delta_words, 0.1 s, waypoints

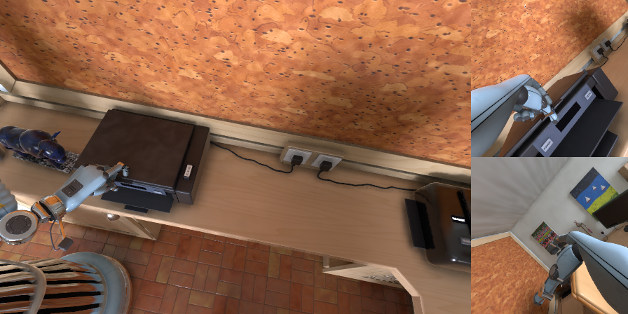R -141 78 -207, 40 4 92, 91 -13 -39, 108, tips 16 23 126, 25 155 127, 7 155 127, -11 156 122, -28 156 103. L -298 687 283, 21 93 29, -54 36 -76, 12, tips 17 -65 127, 16 -117 127, 6 -70 82, -10 -63 71, -20 -61 62. Camera 837, 7 87 49, 100 -8 0

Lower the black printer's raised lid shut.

R right 0 tipaway 0 L down 12 near 2 tipaway 0 open 1t499504500i500501501m500500501r500500500l501500500
